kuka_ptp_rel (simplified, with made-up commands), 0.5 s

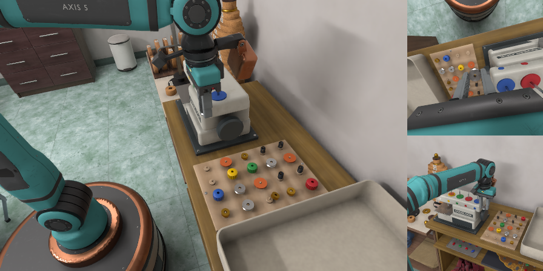R joints 25 -9 107 0 82 -13, 510 -216 190, 0 0 -100, 22 98 -1, 26. Camera 300 -634 530, 32 67 -67, 87 -49 -8

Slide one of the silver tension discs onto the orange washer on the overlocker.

PTP_REL {A1 -11.76, A2 1.46, A3 -5.62, A4 -0.01, A5 4.15, A6 11.76}
GRIP(0.0)
